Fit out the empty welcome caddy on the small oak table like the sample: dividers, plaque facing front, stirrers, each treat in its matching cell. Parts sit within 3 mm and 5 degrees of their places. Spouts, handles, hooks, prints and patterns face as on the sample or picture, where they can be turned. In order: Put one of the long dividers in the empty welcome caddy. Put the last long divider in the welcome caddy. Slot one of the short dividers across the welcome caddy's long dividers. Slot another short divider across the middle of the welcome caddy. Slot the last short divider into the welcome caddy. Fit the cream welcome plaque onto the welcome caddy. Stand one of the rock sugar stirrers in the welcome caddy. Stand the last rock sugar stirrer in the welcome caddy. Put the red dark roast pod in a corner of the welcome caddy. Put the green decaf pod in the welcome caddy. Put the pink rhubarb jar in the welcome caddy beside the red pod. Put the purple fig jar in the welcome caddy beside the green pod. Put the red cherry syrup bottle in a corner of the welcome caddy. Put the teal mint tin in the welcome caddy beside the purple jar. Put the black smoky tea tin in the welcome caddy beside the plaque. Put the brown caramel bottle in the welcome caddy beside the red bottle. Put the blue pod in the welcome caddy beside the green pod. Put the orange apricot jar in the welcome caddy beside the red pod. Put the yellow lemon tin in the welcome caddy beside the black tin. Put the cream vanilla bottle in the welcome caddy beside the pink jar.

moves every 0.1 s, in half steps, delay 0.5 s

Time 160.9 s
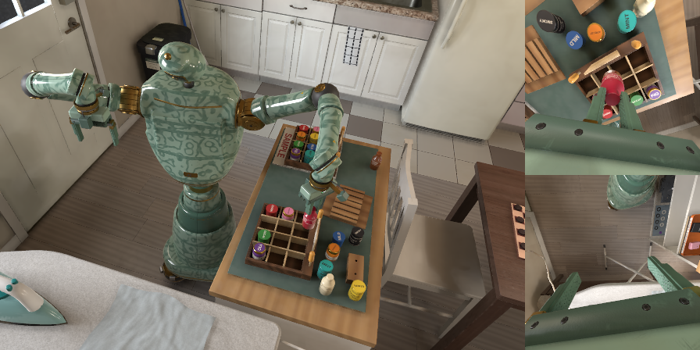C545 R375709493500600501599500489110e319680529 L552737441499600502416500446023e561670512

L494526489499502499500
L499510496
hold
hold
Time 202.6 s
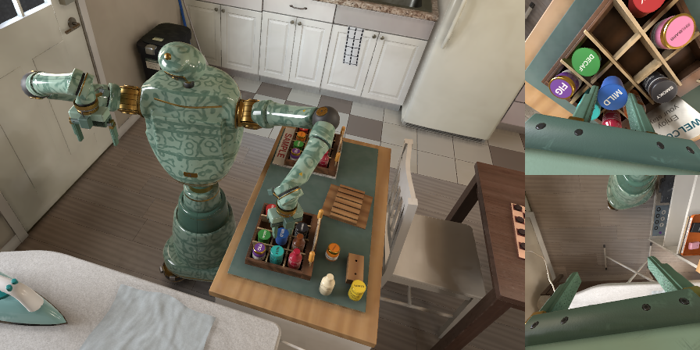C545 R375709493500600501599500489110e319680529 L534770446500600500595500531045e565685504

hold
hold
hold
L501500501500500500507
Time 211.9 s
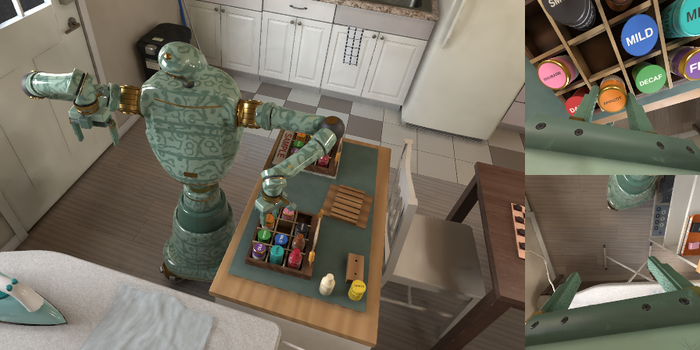C545 R375709493500600501599500489110e319680529 L523775465500600500423500437044e574700512

L499500501500500500507
hold
hold
L501492501
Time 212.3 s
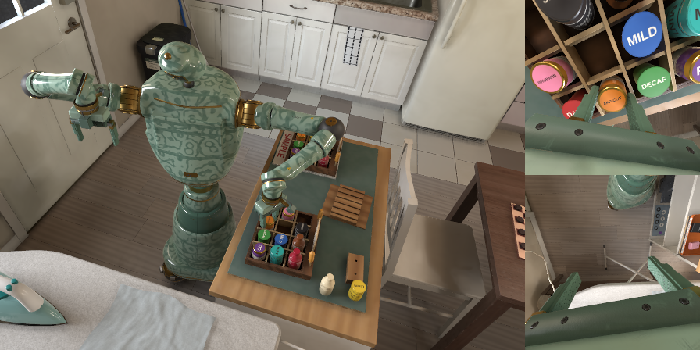C545 R375709493500600501599500489110e319680529 L523776465500600500423500437044e574700512

L501478501
L500456503e504498510
L499432501
L499420501
L500414500
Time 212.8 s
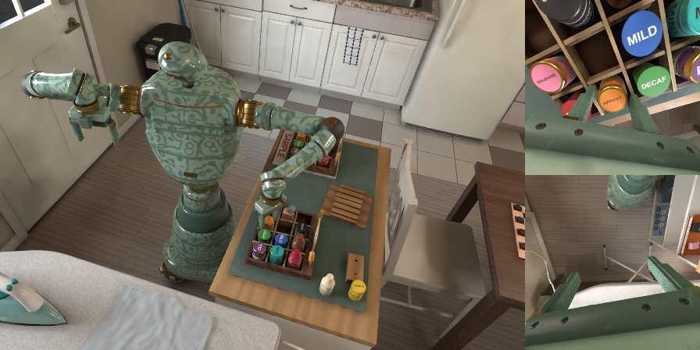C545 R375709493500600501599500489110e319680529 L522776465500600500423500437054e574700512

L500424500
L501448501
L501470501
hold
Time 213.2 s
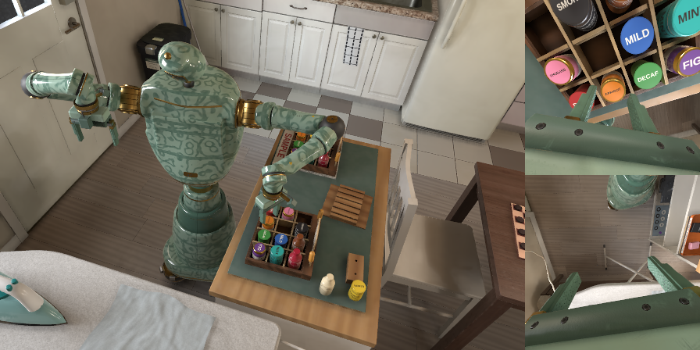C545 R375709493500600501599500489110e319680529 L523765466500600500423500437051e575697515

L500496500
hold
hold
hold
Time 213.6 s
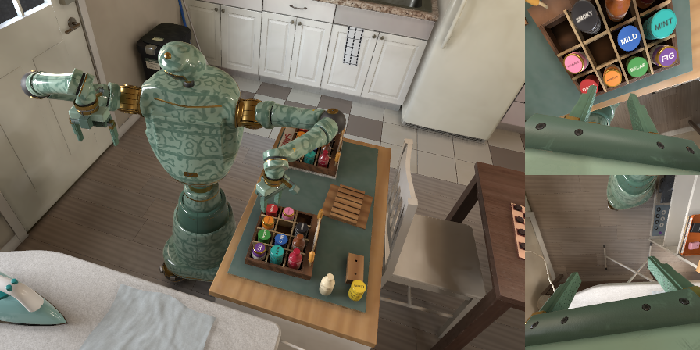C545 R375709493500600501599500489110e319680529 L523752466500600500423500437051e574693516

B502499502
B505497504
B508496506
B510495508
B512493510
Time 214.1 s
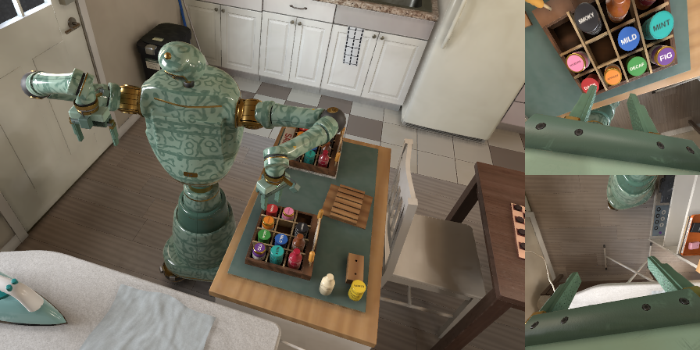C545 R375709493500600501599500489110e319680529 L523751465500600500423500437051e574693516

B514492512
B516491514
B519489516
B521488517
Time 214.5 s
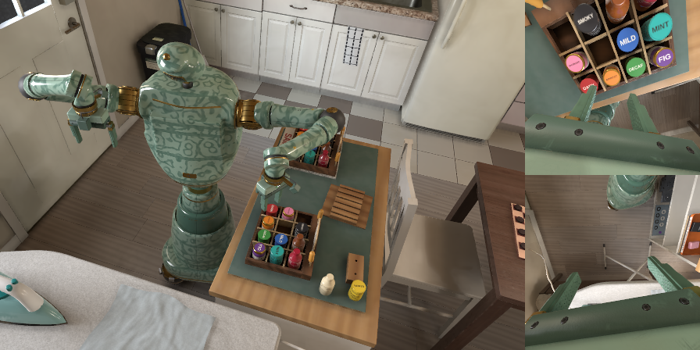C545 R375709489500600501600500490110e318680524 L522751464500600500424500435051e573693515

B523487518
B524487520
B526486522
L500500500 B527485523
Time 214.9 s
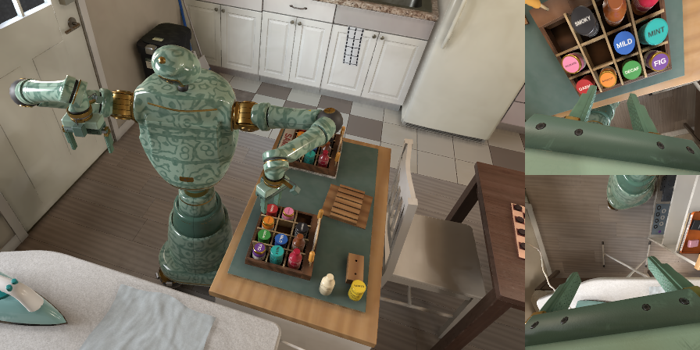C545 R373709480500600501600500494110e315680513 L522751461500600500426500432051e571693514

B529484524
B530483524
B531483525
B531483526
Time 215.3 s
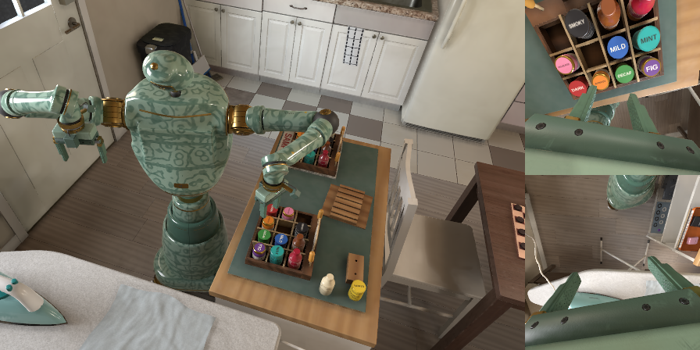C545 R372709466500600501600500500110e312680495 L521751456500600500430500428051e567693512

B532482527
B533482526
B533482527
B533482527
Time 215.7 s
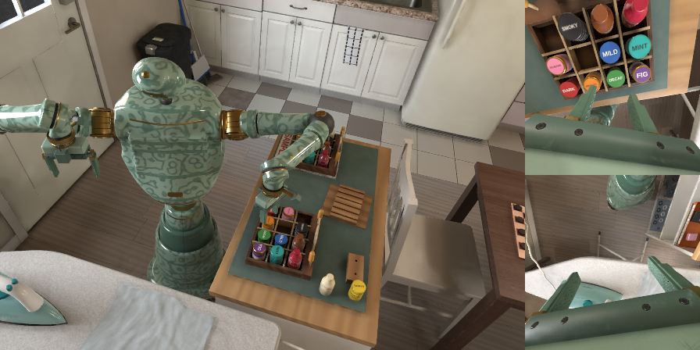C545 R371709449500600501600500508110e309680474 L521751450500600500436500423051e562693509

B532482527
B532483526
B531483526
B530483525
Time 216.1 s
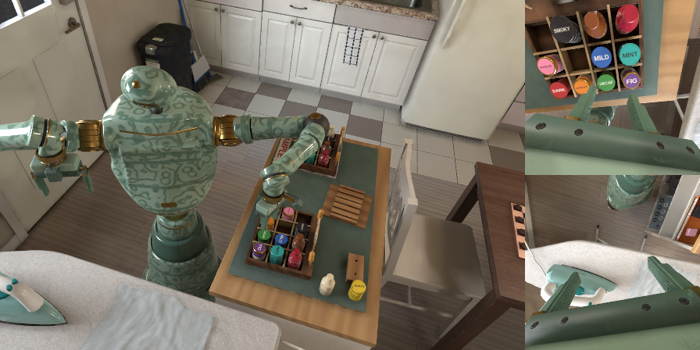C545 R372709430500600501599500516110e308680450 L521751443500600500442500418051e557693505

B530483524
B529484523
B527485522
B525486521
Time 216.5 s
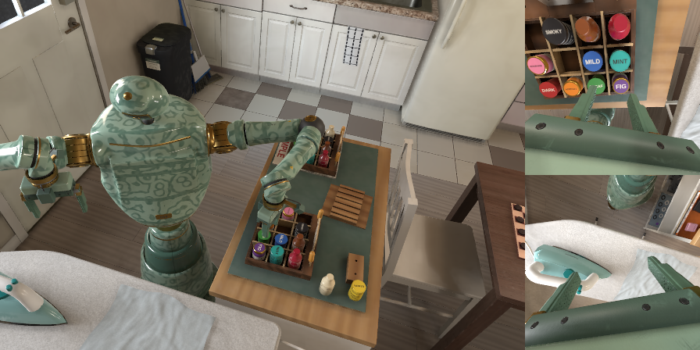C545 R374709412500600501597500523110e309680427 L522751436500600500449500414051e553693501

B523487519
B522488518
B520489517
B518490515
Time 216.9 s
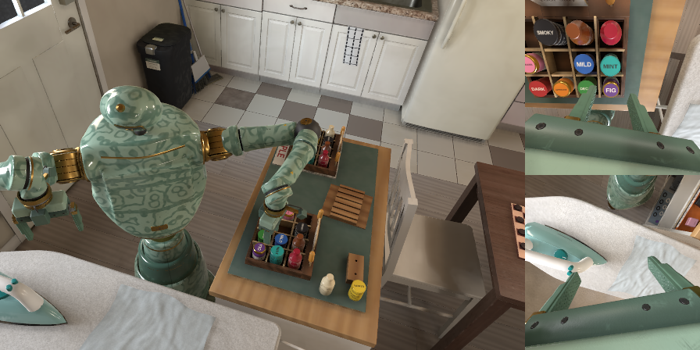C545 R377709395500600501595500530110e311680406 L522751430500600500455500411051e549693497

B515491513
B513492511
B511494509
B509495507
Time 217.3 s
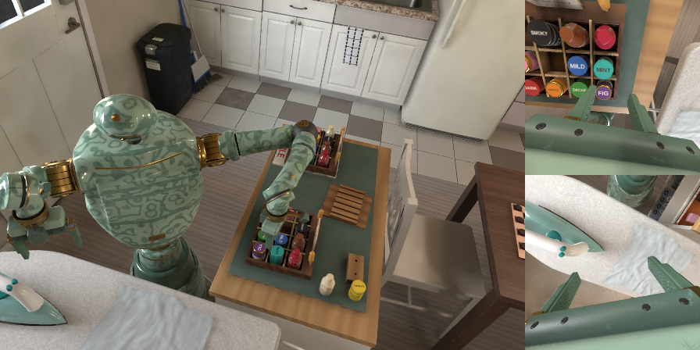C545 R380709383500600501594500535110e314680390 L524751426500600500460500408051e547693494

B506497505
B504498503
hold
hold
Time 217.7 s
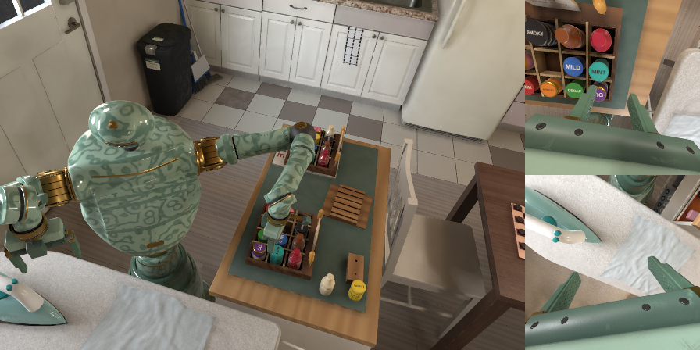C545 R382709375500600501592500538110e316680380 L524751423500600500463500407051e545693492

B501499501
B502498502
B503498503
B504498503
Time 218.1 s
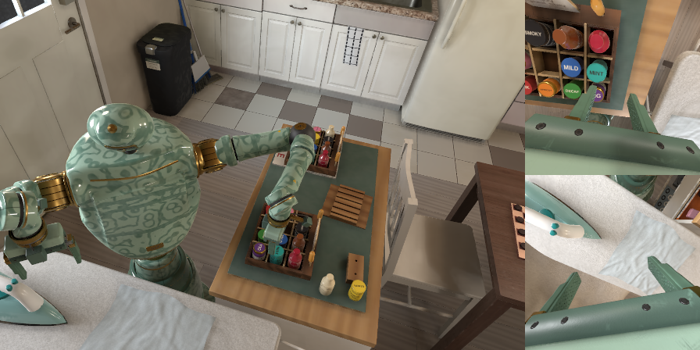C545 R383709373500600501592500539110e316680377 L525751422500600500464500407051e545693492

B505497504
B506497505
B507496506
B507496506
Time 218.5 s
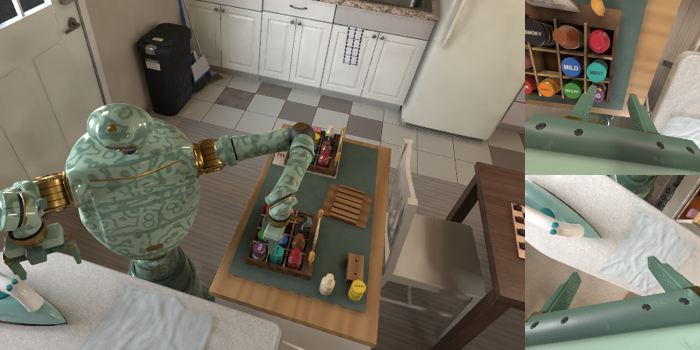C545 R383709372500600501592500540110e317680376 L525751422500600500465500407051e544693492

B508496506
B508496506
B509495507
B509494508
